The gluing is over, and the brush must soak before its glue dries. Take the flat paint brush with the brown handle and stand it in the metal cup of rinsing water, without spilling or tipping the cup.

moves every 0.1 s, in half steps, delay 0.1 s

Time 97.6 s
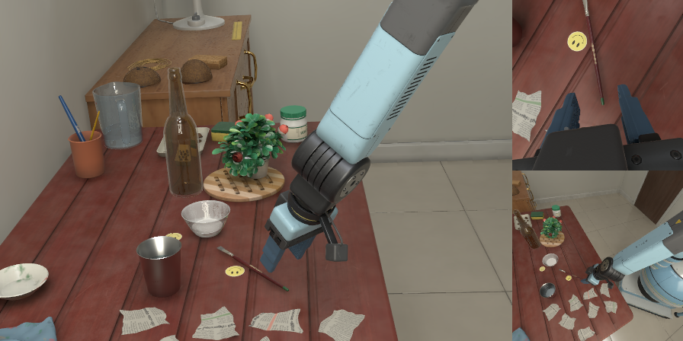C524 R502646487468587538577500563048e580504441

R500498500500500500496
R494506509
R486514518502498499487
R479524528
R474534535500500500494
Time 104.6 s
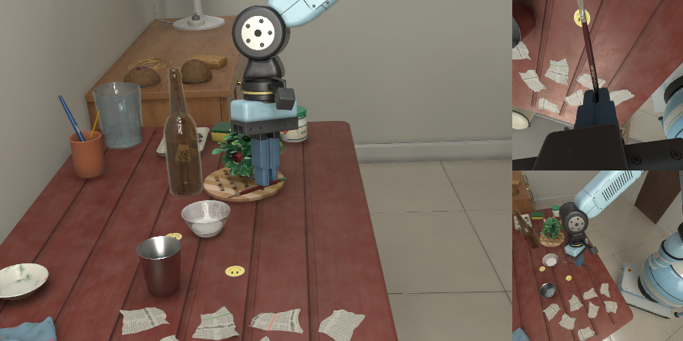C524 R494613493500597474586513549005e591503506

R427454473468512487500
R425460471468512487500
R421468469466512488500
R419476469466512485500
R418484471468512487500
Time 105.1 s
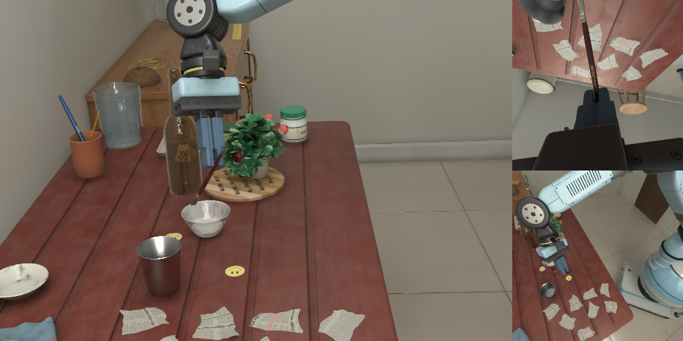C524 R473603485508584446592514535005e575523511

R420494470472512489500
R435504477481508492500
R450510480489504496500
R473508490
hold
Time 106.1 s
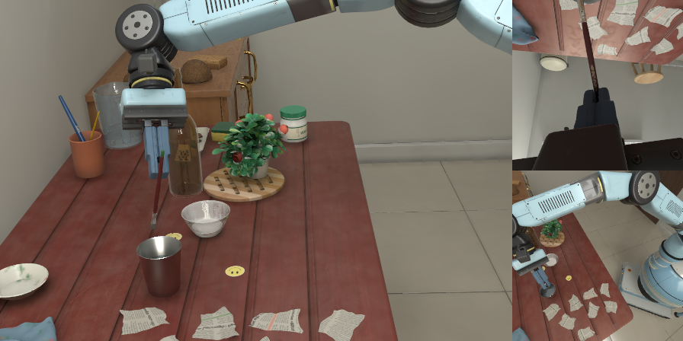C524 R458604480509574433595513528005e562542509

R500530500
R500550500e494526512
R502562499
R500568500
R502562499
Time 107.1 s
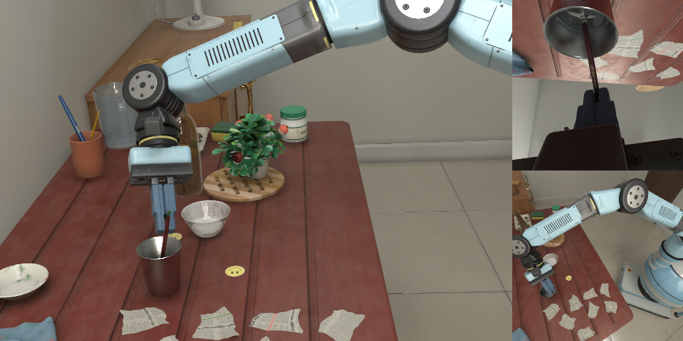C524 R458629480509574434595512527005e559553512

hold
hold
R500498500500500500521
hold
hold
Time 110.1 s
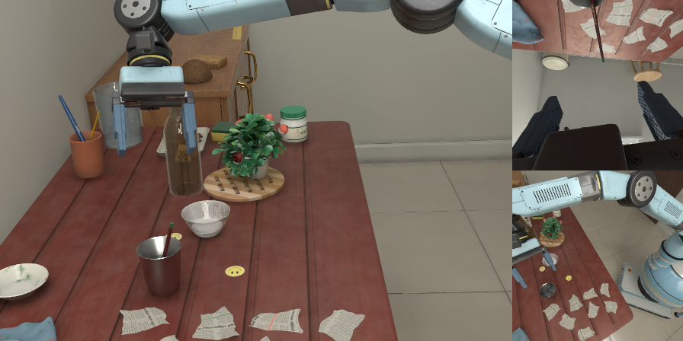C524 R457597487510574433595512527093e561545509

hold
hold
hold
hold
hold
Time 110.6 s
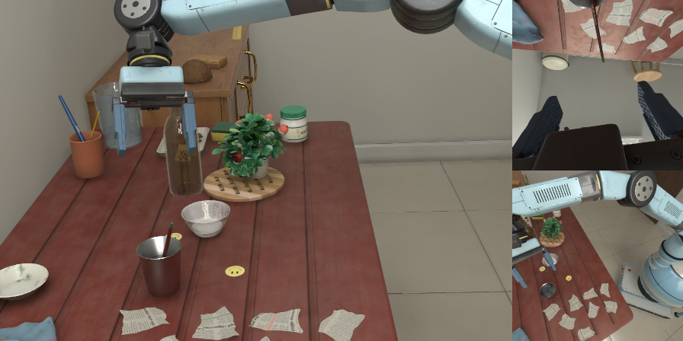C524 R457597487510574433595512527093e561545509

done
